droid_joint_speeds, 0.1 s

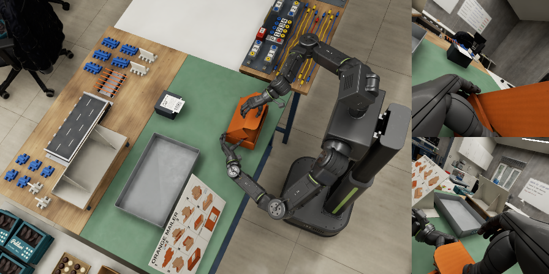R joints 73 34 -78 124 39 -58 68, 470 51 245, 12 37 -92, 81 49 31, 54, tips 13 9 105, 18 74 106, 4 76 105, -10 76 102, -23 78 91. L joints 27 43 -50 81 -28 29 156, 537 117 80, -6 -98 -17, -100 6 0, 81, tips 16 10 104, 18 -86 105, 4 -90 105, -10 -90 102, -24 -88 86. Torso joints 783. Base. Camera 213 857 1853, 23 -35 -91, -92 -39 -8

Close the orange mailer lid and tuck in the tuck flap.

[0.03, -0.04, -0.12, -0.09, 0.18, -0.02, -0.04, 0.26, 0.000, 0.000, 0.000, 0.000, 0.000, 0.000, 0.000, 0.000, 0.000, 0.000, 0.000, 0.000, 0.000, 0.000, 0.000, 0.00, 0.00, 0.00, 0.00, 0.00, 0.00, 0.00, 0.00, -0.010, 0.007, -0.003, 0.000, 0.000, 0.000, 0.000, 0.000, 0.000, 0.000, 0.000, 0.000, 0.000, 0.000, 0.000, 0.000, 0.000, 0.000, 0.00]
